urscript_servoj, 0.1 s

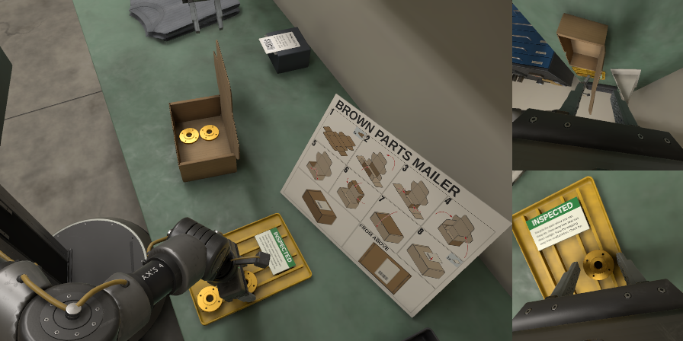R joints 90 49 -122 99 -44 -19 -46, 566 -377 30, 34 1 -94, 2 -100 0, 68. L joints 91 46 -93 77 -55 44 45, 607 234 245, -1 -79 -61, 100 0 0, 50. Torso joints 814. Base. Camera 520 -661 899, 13 54 -83, 97 -23 0
servoj([1.5756, 0.8590, -2.1295, 1.7218, -0.7724, -0.3276, -0.7999]) # right
rq_move(98) # right
servoj([1.5900, 0.8064, -1.6160, 1.3471, -0.9522, 0.7644, 0.7867]) # left
rq_move(139) # left
set_torso([0.814])
set_base([0.000, 0.000, 0.0000])

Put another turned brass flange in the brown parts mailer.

servoj([1.5641, 0.8594, -2.1302, 1.7160, -0.7602, -0.3326, -0.8077]) # right
set_base([0.000, 0.000, 0.0001])
